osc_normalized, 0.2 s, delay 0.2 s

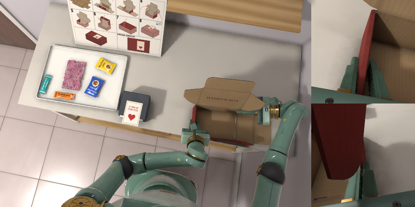R 536 -253 858, -8 93 -36, 100 8 -3, 2. L 451 -72 833, 71 4 -70, 7 -100 2, 17. Base. Camera 273 60 1923, 21 5 -98, 18 -98 -1

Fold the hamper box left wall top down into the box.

[0.000, 0.000, 0.000, 0.000, 0.000, 0.000, 1.00, -0.001, 0.003, 0.001, -0.006, 0.023, -0.003, 0.86, 0.000, 0.000, 0.000]
